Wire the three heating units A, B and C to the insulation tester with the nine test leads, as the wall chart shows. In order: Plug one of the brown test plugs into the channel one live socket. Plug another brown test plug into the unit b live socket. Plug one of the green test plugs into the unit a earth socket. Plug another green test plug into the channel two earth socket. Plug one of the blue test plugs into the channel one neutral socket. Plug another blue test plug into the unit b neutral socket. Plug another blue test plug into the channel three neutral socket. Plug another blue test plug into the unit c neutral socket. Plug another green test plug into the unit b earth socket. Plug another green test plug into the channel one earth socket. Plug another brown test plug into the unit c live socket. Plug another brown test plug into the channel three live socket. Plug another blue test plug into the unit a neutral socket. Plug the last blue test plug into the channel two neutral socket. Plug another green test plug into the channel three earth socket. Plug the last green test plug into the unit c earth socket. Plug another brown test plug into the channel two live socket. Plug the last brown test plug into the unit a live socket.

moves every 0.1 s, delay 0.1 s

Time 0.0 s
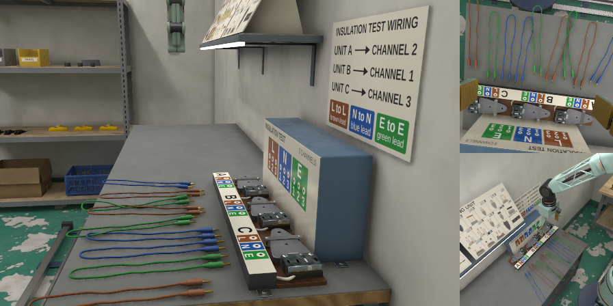C514 R469497475500600500486500599176e374348444

hold
B500496500
B500487500
B500475500
B500463500
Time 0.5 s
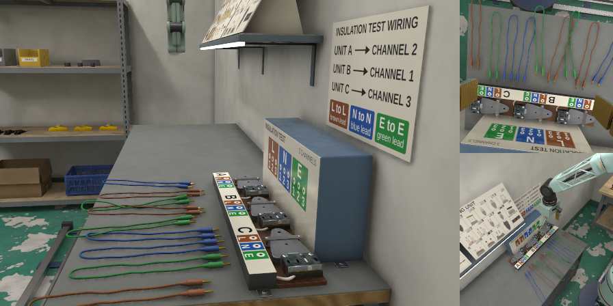C514 R469497471500600500487500599176e375348442

B500453500
B501446500
B501442500
B500441500
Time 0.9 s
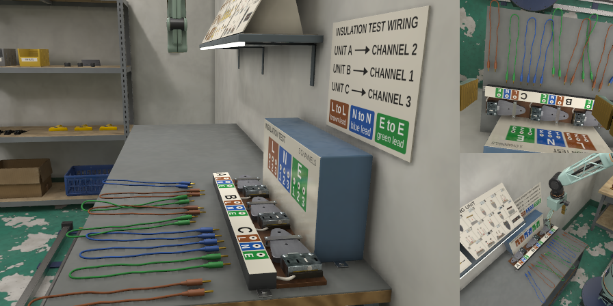C514 R472497450500600500486500599176e378348423

B500444500
B500449500
B500456500
B500466500
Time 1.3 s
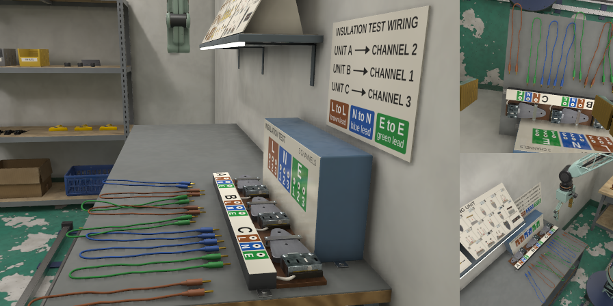C514 R475497427500600500487500599176e381348398

B500479500
B501491500
hold
hold
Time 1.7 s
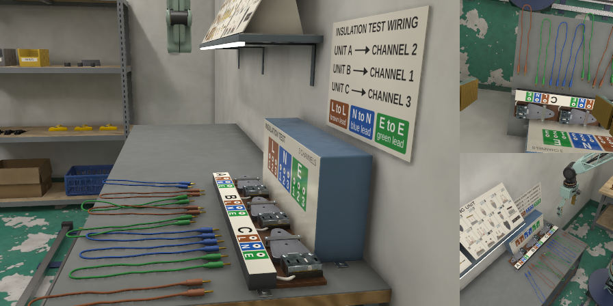C514 R477497419500600501487499599176e383348388

hold
hold
hold
hold
R497507506500492497460
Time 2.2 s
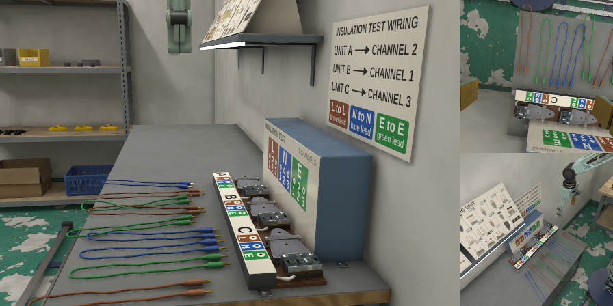C514 R477497419500600500487500599176e383348388

R494514512500482494460
R490522520499471491460
R488528525498463489460
R486532529496459487460
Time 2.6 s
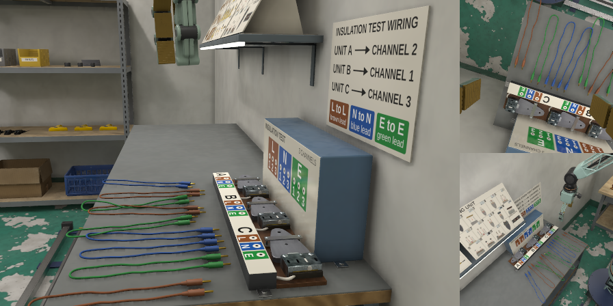C514 R475503424507600500462503592163e380348390

R487531530495458486460
R489526526495464488460
R491521521495472491460
R493518518495475492460
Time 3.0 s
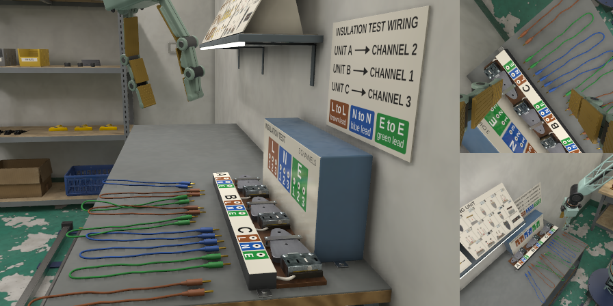C514 R469516436525597501419521554106e378348396

R494516517496479493460
R494513513497484495460
R495510510497488496460
R496509509497489496473
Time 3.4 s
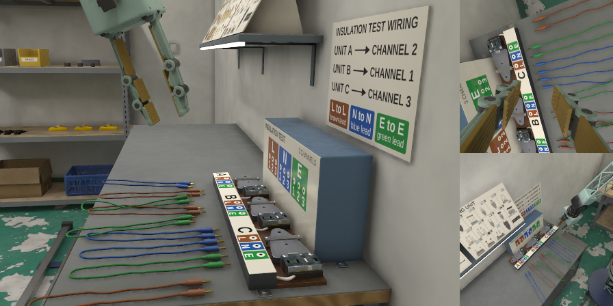C514 R466523443535594504409533524048e378349402

R496509509496489496500
R497509509496489496500
R497510509496489496500
R497510509496488496500
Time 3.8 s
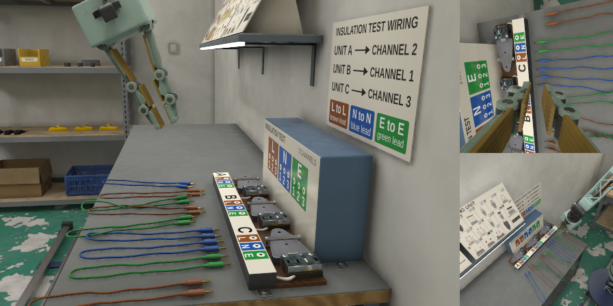C514 R465527447540592504408540506021e380350406

R496509511495488496500
R496509511494488495500
R496510511494487495500
R497510511494487495500
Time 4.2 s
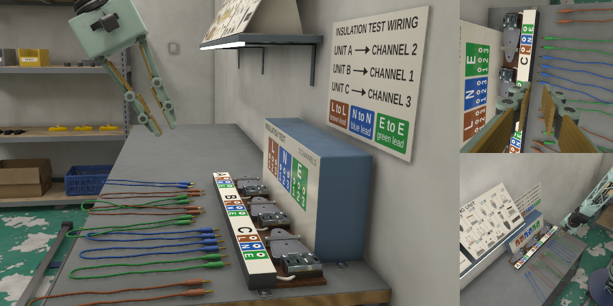C514 R463532451545589504412545486021e381352412

R496510511495488495500
R495512512493486495500
R493519521487477491500
R490527531480469487500
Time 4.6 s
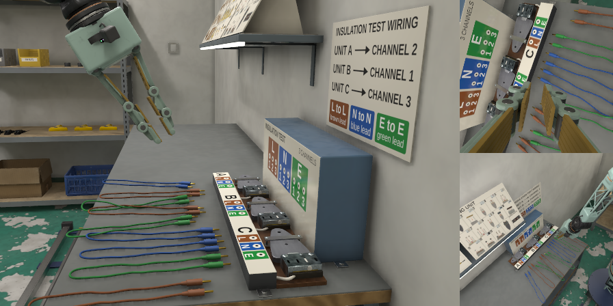C514 R461537456551586506421549464021e384356420

R487531537477466485500
R487530535476468485500
R488529532476471485500
R490530531477473486500
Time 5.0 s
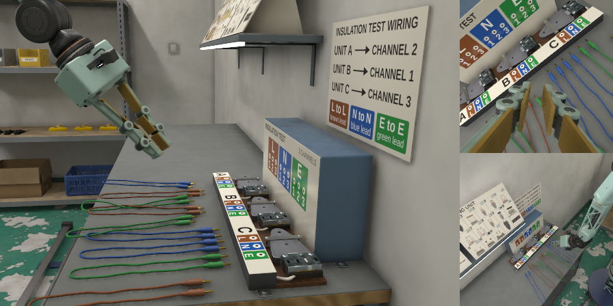C514 R456549470565576506459542419021e388369447

R493531527478477488500
R500534521481482490500
R505538518484485492500
R511540512489489494500
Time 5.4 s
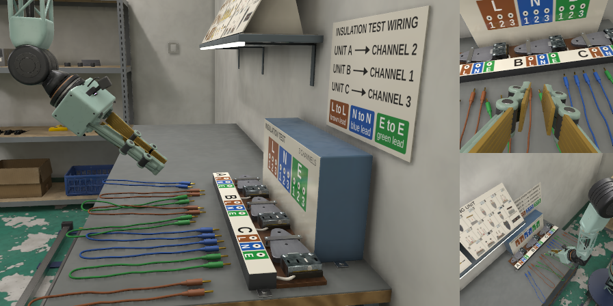C514 R454563482576565507497514401021e389390475

R516541507493493495500
R517536503496496497500
R513525501498498499500
R507512499
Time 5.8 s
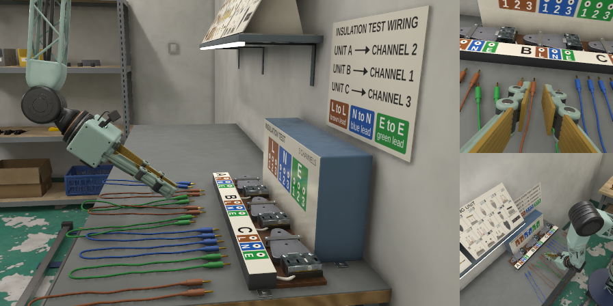C514 R459580487580560508509500400021e398412490

R503505499
hold
hold
R510502502
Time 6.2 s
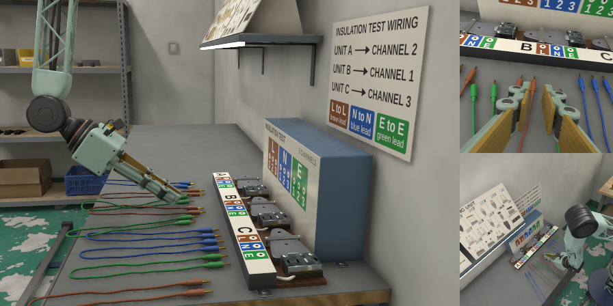C514 R461583486580560508510500401021e400415491

R518504504
R522511505
R520515505
R513516503
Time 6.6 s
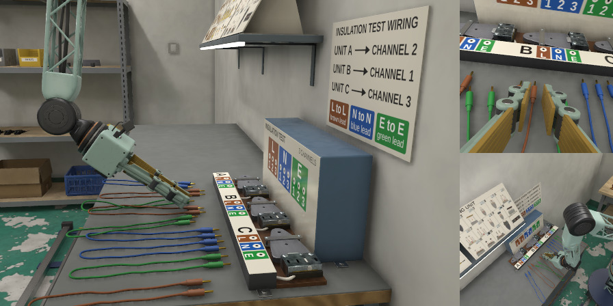C514 R467586488579560508510500400021e405417489

R505514501
R500507500
R500503500
hold
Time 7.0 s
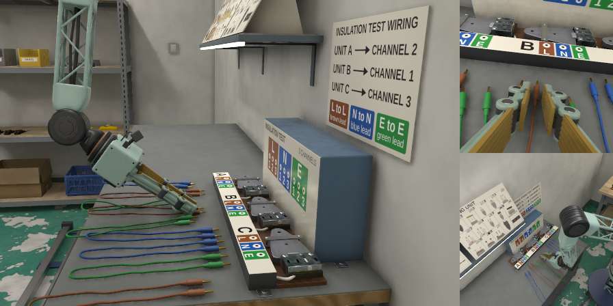C514 R471591489579560508510500400021e409423491

R500501500500500500479
hold
hold
hold
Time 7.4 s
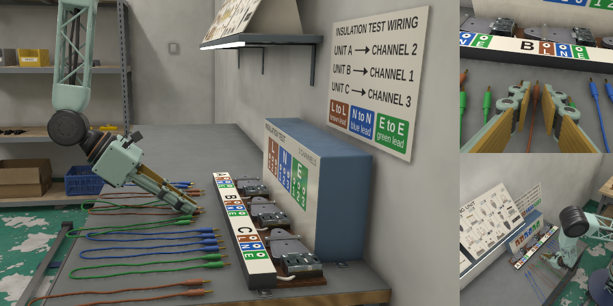C514 R471591489580560508510500400021e409423491

hold
R500500500
hold
hold
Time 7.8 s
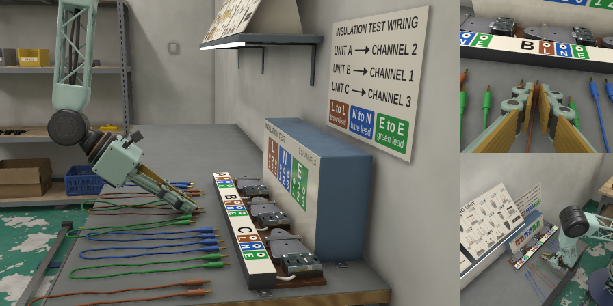C514 R471592489579560508510500400010e409423491

hold
hold
R500490500
R500478501
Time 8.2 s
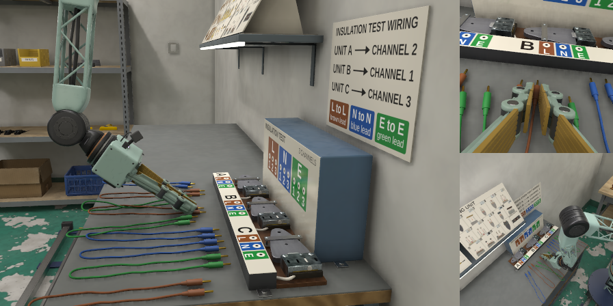C514 R471591489580560508510500400010e409423491

R499465503500499501500
R499456507
R500450511500499500500
R502449515
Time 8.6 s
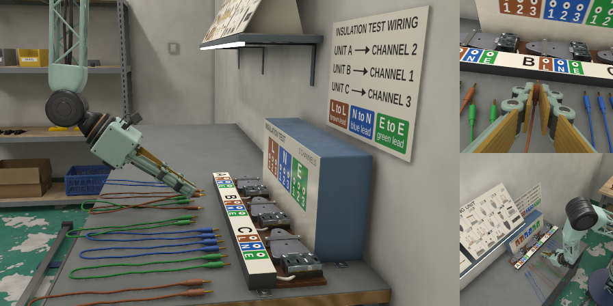C514 R471578490579561509511500401010e404408483

R511455521500499500500
R520461528500498500500
R529472533
R535480535501498499500
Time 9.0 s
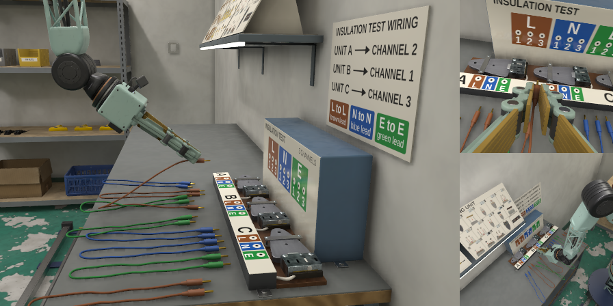C514 R475558499579561510513500401010e396390471

R539489533501497499500
R540497529
R538507521
R536516513
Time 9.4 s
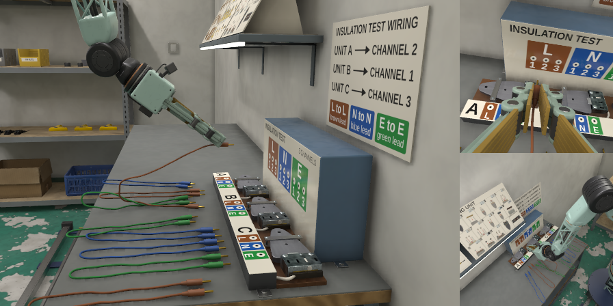C514 R491552514578562511514499401010e400390469

R534521508
R531522504
R526516502
R520508502501499499500
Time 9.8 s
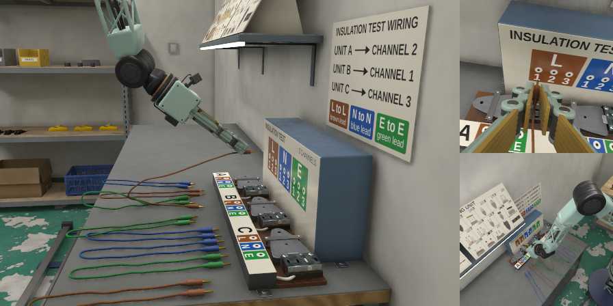C514 R506560518578561511515499401010e410400471

R510504500
R503502500
hold
hold
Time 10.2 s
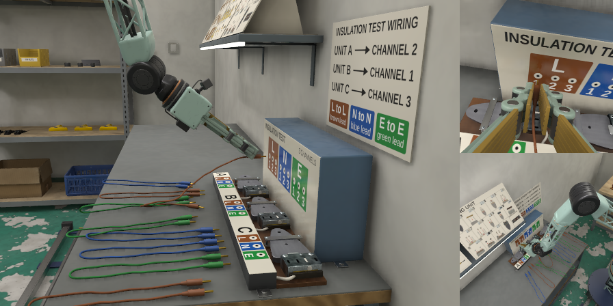C514 R512562519579561513516500401010e414403471

hold
hold
hold
hold
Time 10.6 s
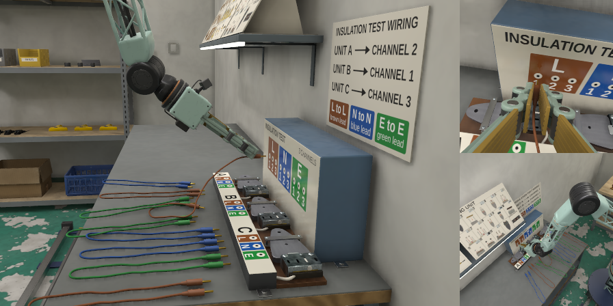C514 R511562519579560513516500401010e414403471

hold
R503500501500500499500
R506500501
R508501501500500499500
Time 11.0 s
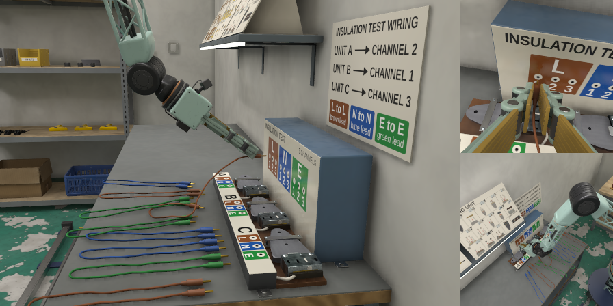C514 R512562519579560513516500401010e414403471

R508500501
R509500501
R510501501
R512501502
